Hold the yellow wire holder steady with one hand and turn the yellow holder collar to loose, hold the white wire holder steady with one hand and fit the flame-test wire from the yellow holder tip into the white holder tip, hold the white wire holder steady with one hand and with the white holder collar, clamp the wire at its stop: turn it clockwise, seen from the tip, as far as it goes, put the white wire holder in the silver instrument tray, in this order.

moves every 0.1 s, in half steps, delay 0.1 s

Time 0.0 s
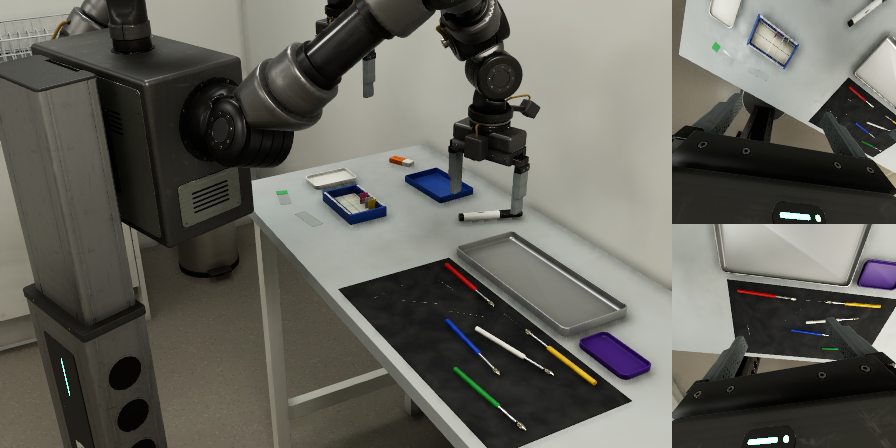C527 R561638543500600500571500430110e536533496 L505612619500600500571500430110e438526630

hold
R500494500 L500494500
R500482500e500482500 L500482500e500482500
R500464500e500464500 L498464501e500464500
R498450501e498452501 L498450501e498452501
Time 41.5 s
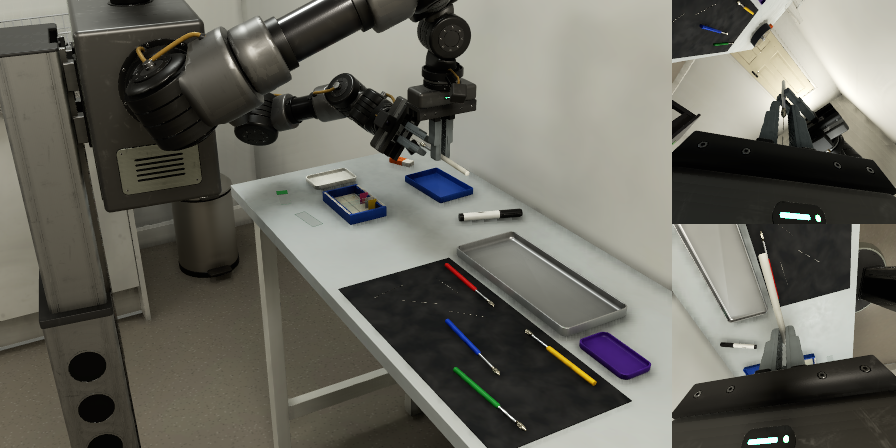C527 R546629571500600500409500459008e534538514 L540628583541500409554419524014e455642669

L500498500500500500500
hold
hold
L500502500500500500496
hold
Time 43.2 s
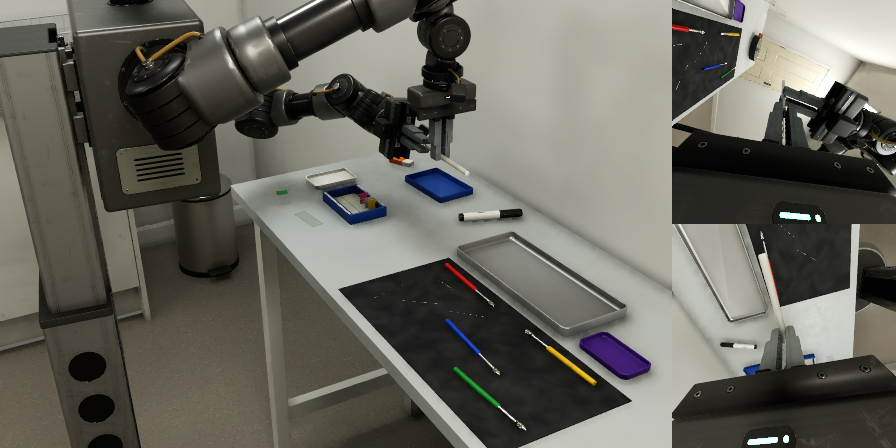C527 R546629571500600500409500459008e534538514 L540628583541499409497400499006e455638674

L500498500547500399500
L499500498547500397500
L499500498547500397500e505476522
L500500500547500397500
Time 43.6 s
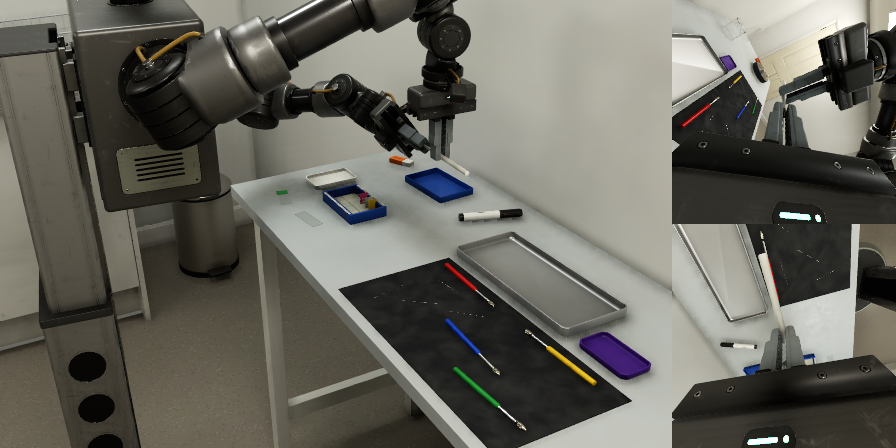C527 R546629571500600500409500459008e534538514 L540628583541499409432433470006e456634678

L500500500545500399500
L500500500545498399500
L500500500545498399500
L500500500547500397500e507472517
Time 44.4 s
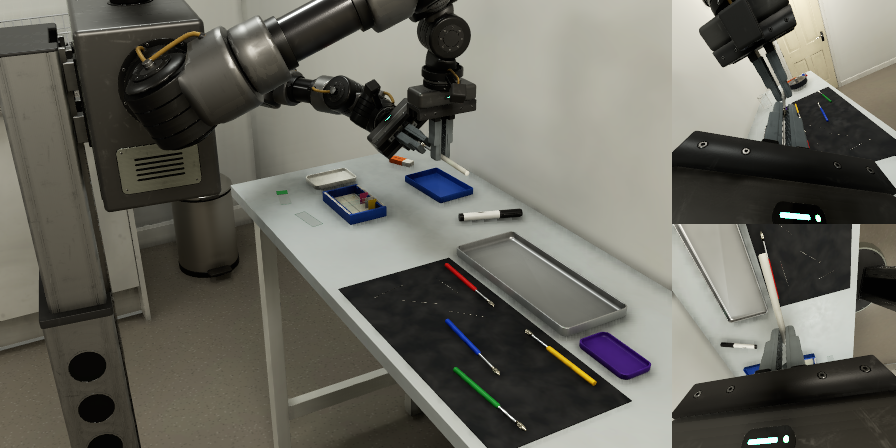C527 R546629571500600500409500459008e534538514 L540628583541500409442577474006e459625684

L502500499547500397500e512472511
L502500499547498397500
L502500499545498397500
L500500500545498399500
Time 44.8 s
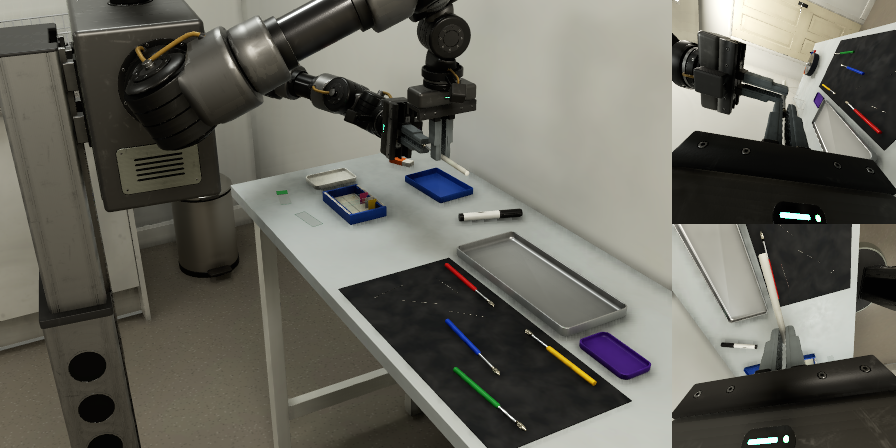C527 R546629571500600500409501460008e534538514 L540628583541499409511599504006e461620686

L500500500547498399500
L500500500547500397500
L500500500545500399500e513472506
L502500499547500397500
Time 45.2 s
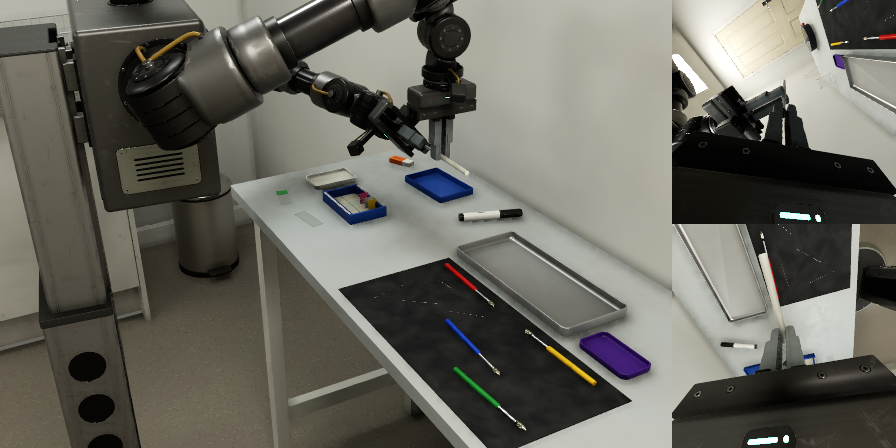C527 R546629571500600500408500460008e534538514 L540628583540499409573560532006e463615687

L502498499547498397500
L500498500545500399500
L500498500545500399500
L499500498547500397500
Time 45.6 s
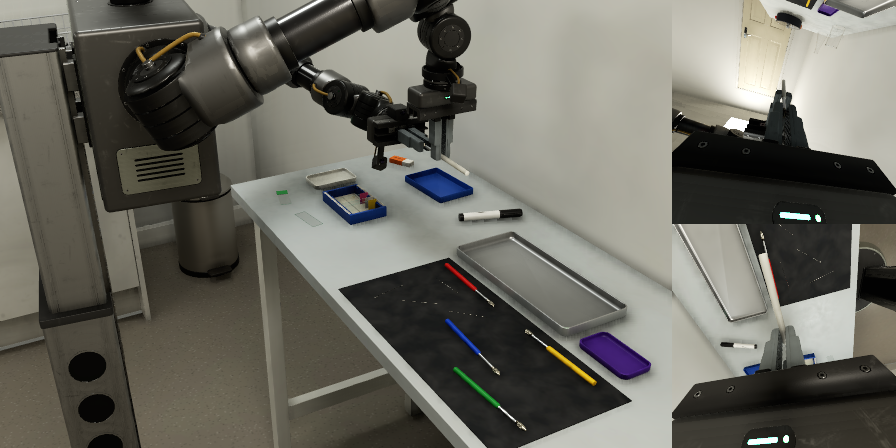C527 R546629571500600501409500459008e534538514 L540628583541500409590484540006e465610688

L499500498547498397500e513474500
L500500500544498402500
L500498500534500424500
L499500498523500448500e520468496
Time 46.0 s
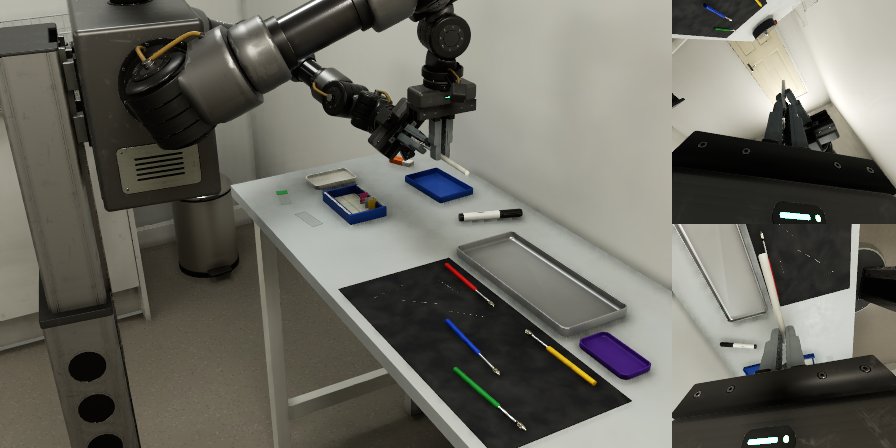C527 R545629571500600500409500459008e534538514 L540628583541499409554419525006e467606688

L501500496517500461500e547426483
L501500497514500472500e550414480
L502498499508500487500
hold
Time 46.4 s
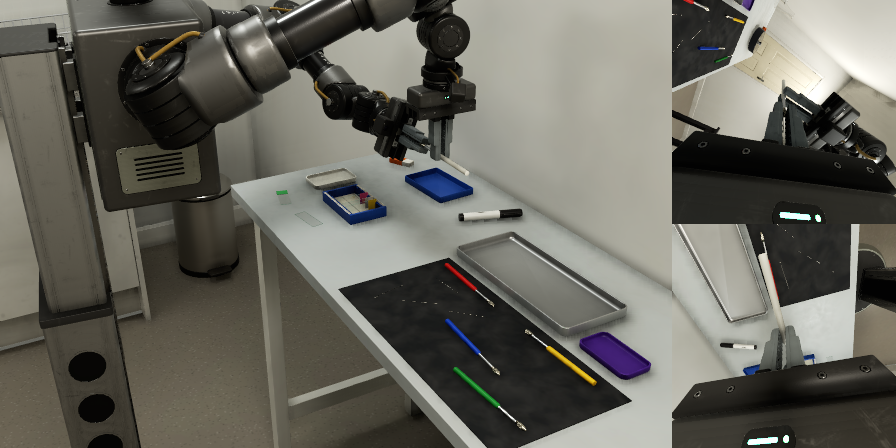C527 R546629571500600500409500459008e534538514 L540628583541500409531406514006e474593685

hold
hold
R498500501 L500500500
hold
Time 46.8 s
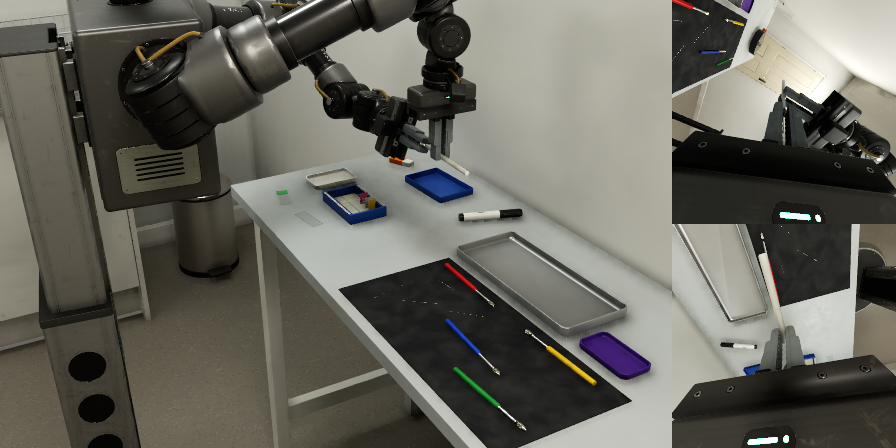C527 R545629571500600500409500459008e534538514 L540628583541500409531406514006e474593685

L501500497500500500510
L500500500
hold
hold
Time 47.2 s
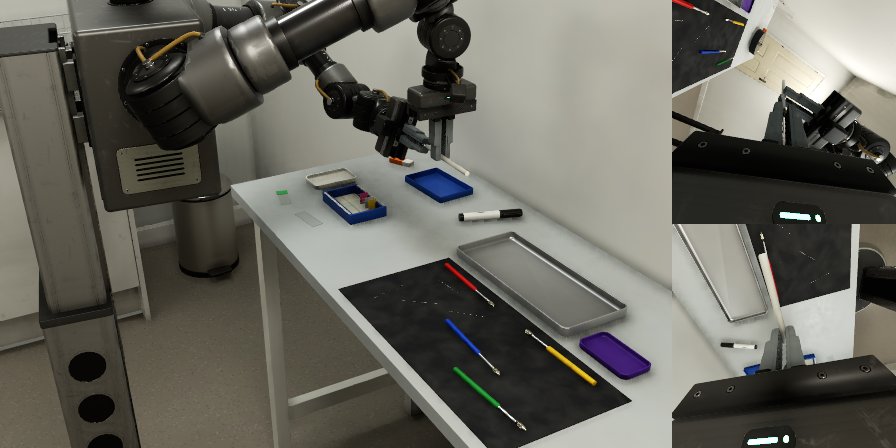C527 R545629571500600500409500459008e534538514 L540628583541500409531406514016e474593685

L496500508498500501500
L487500525496500506500
L478500549495500512500e472490530
L468500569493500517500
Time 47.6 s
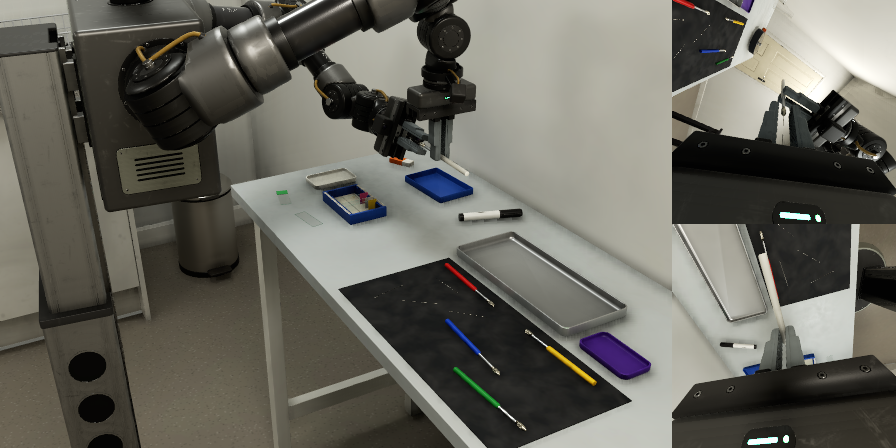C527 R546629571500600500409500459008e534538514 L539628587541499409534407516016e471593688

R507506496 L464498579492500520500
R531526484500498500500 L466500576491500518500
R557548467 L470500569493500517500
R576564456 L476502556494502514500
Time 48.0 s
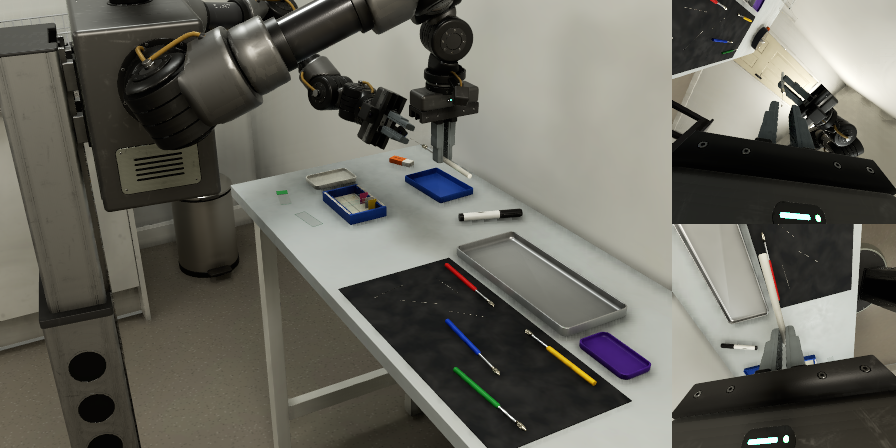C527 R549632569500600500409500458008e536542512 L531628603541499409545413521016e459591698

R587572451500498500500 L483500539495502512500
R590576448 L490500520
R589576450499498498500
R589578450e518572496
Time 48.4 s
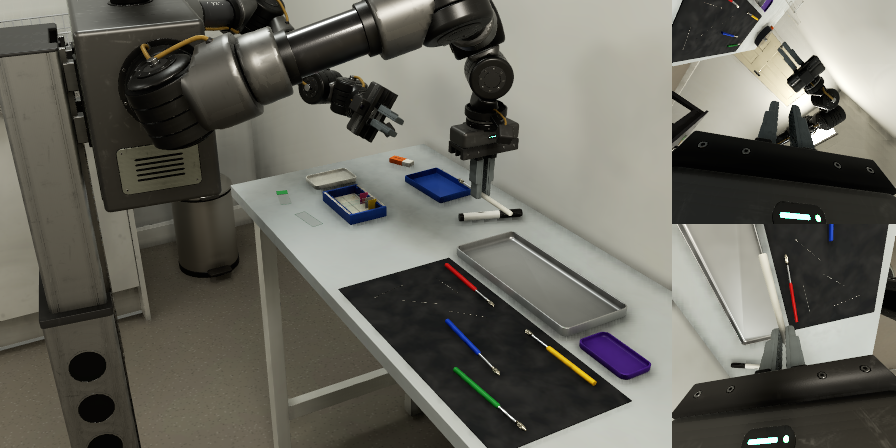C527 R567647559499600500409499458008e540553510 L528628610541500409551417523016e455590701

R582580455501498497500e517584494
R567584460e513586500
R548582472
R525572486
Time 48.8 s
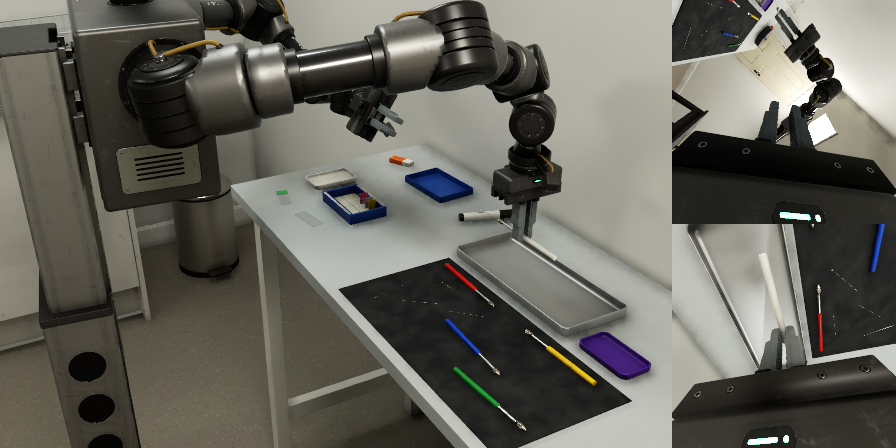C527 R582664550499600500410500457008e542570511 L529628609541500409551417523016e455590701

R510554497
R501528502
hold
hold
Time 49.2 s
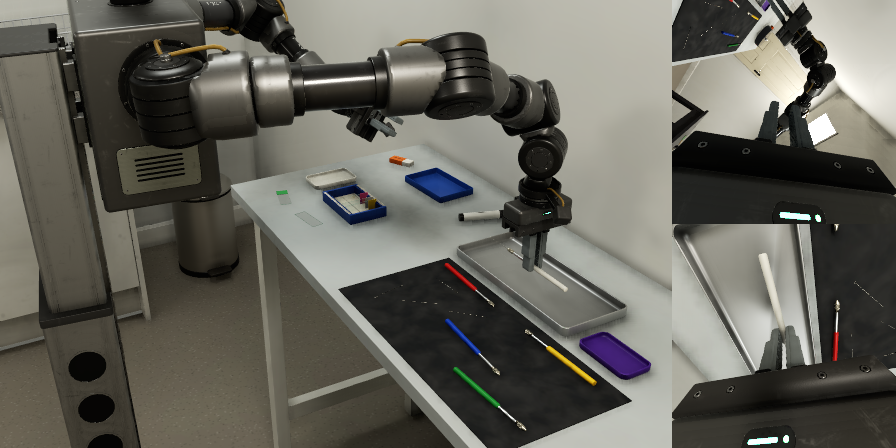C527 R585674549500600500410500457008e542575513 L528628610541500409551417523016e455590701

R498524501
R500546500498498501500
R500552500
R500542500
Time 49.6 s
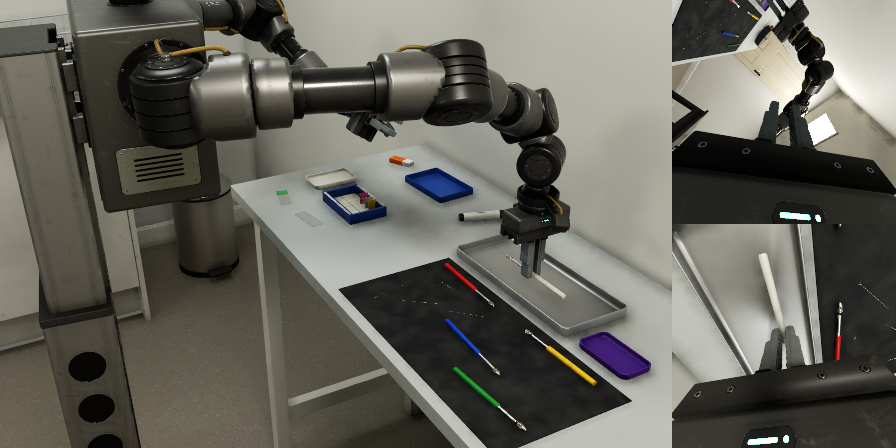C527 R585680549500600500410500456008e542581515 L528628609541500409551417523016e455590701

R498528501
R499516498
hold
R500502500
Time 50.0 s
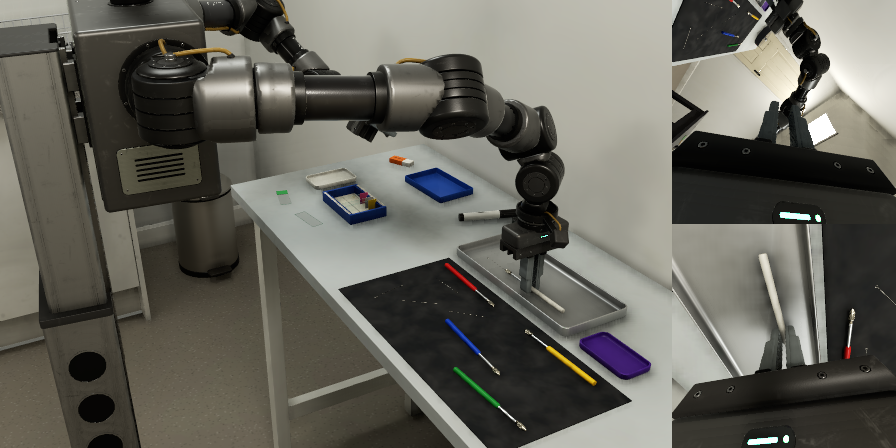C527 R585685549500600499410500456008e541584516 L528628609541500409551417523016e455590701

hold
hold
R498500501500500500514
R498500501500500500508
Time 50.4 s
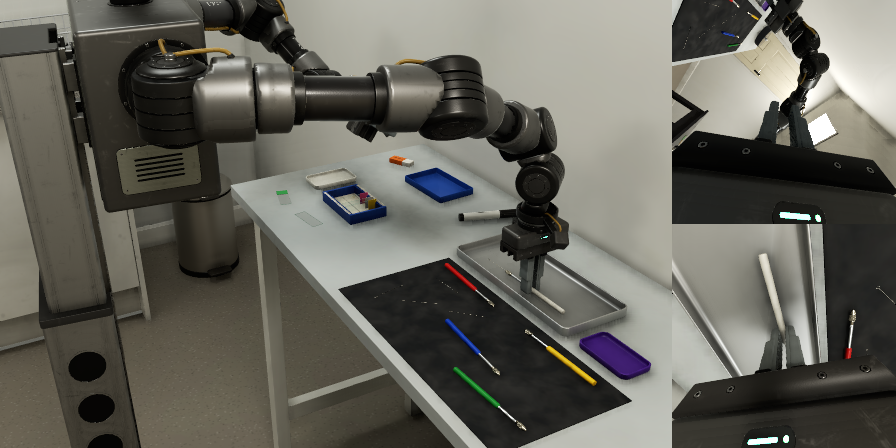C527 R585685549500600499410500456008e541584516 L528628609541500409551417523016e455590701

hold
hold
R500496500
R500476500
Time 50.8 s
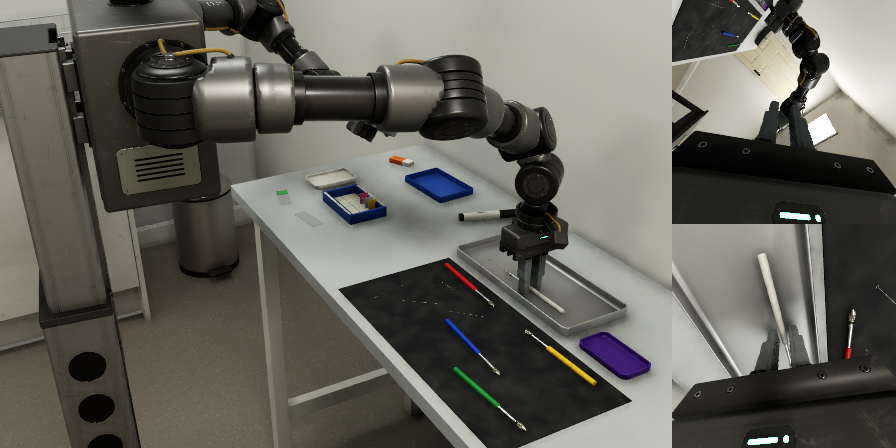C527 R585685549500600499410500456016e541584516 L528628609541500409551417523016e455590701

R497448499
R491418499
R479404499
R465400501
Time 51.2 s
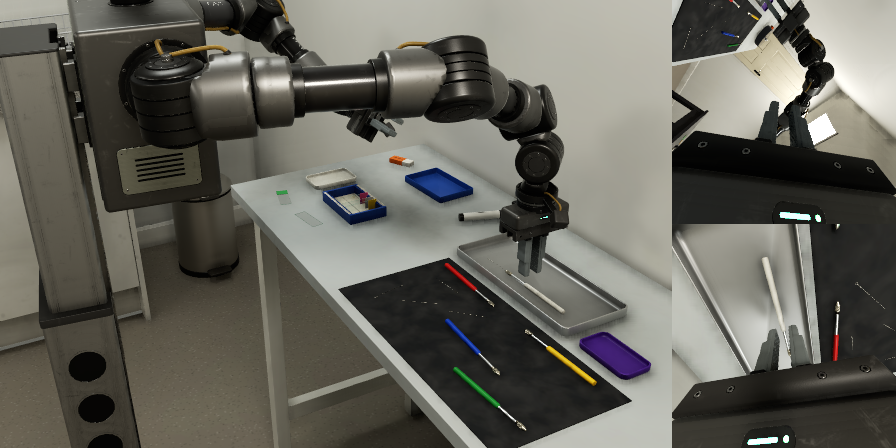C527 R583670549500600500410500456016e542572511 L528628610541500409551417523016e455590701

R454408500
R452424501
R456442501
R473468500
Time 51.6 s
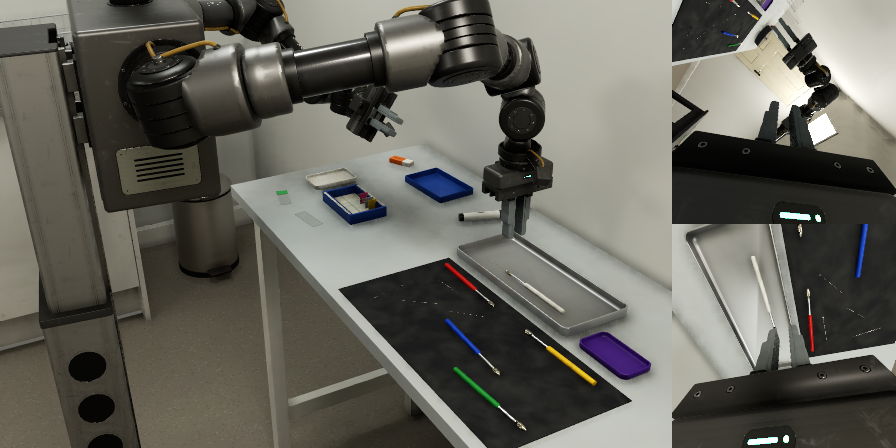C527 R574654549501600500410501456016e542559503 L528628609541500409551417523016e455590701

hold
hold
hold
hold
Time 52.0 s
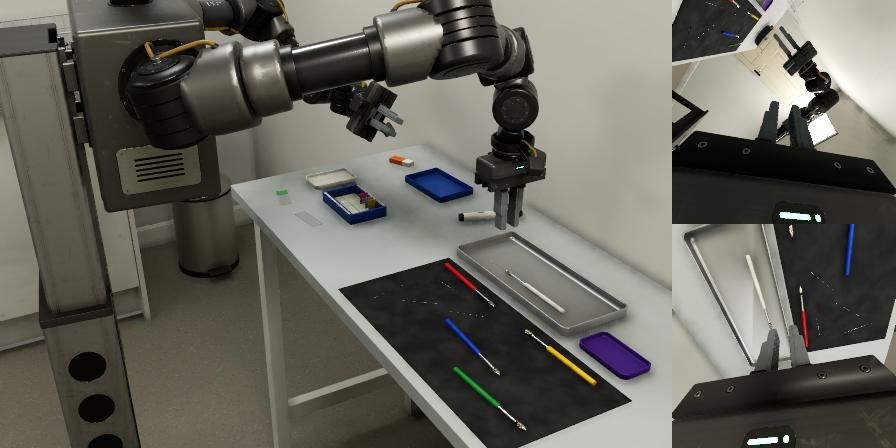C527 R572653549500600499410500456016e541558502 L528628609541500409551417523016e455590701

hold
hold
hold
hold
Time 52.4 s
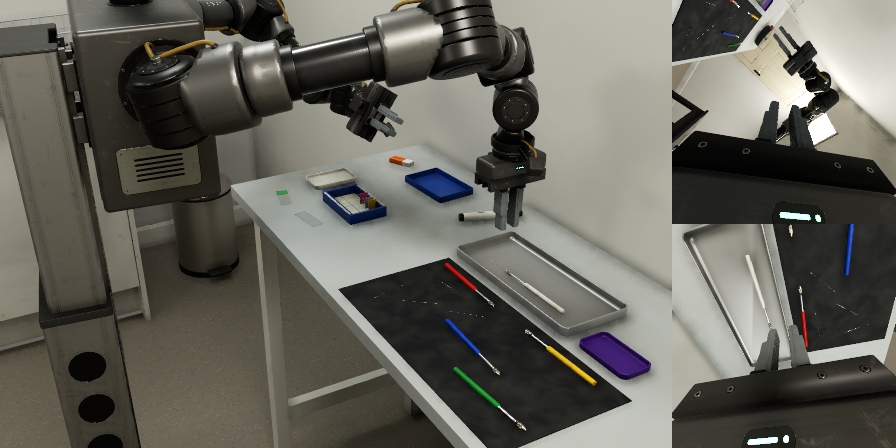C527 R572653549500600499410500456016e541558502 L528628609541500409551417523016e455590701

hold
hold
hold
hold
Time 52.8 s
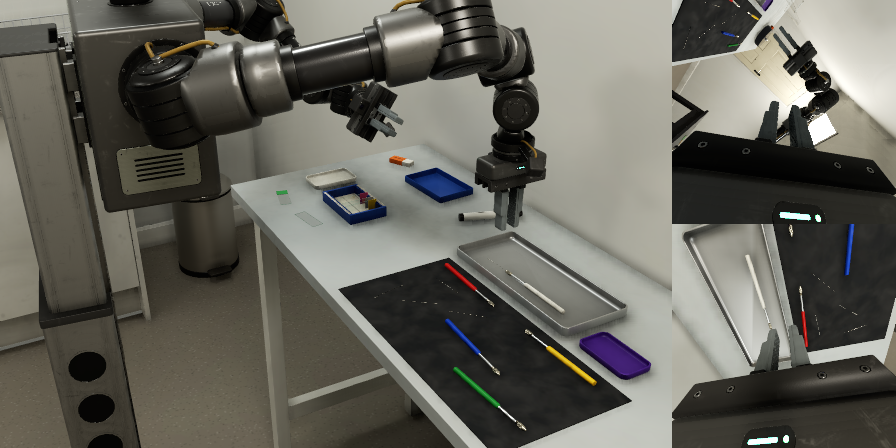C527 R572653549500600499410500456016e541558502 L528628609541500409551417523016e455590701

hold
hold
hold
hold
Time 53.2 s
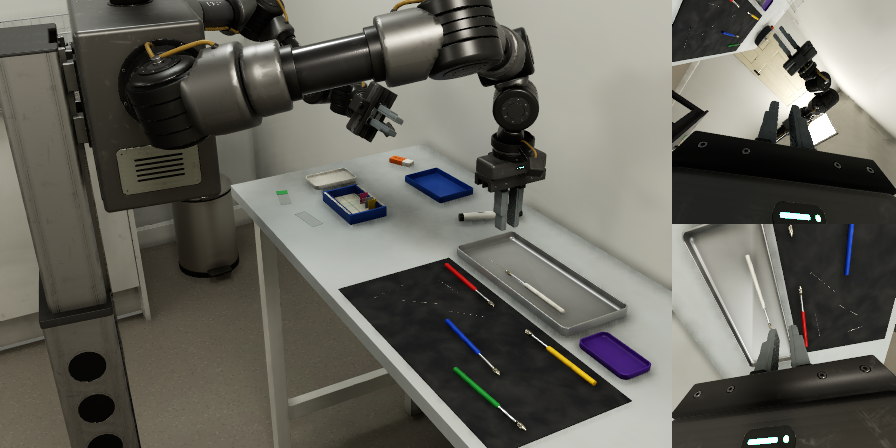C527 R572653549500600499410500456016e541558502 L528628609541500409551417523016e455590701

done
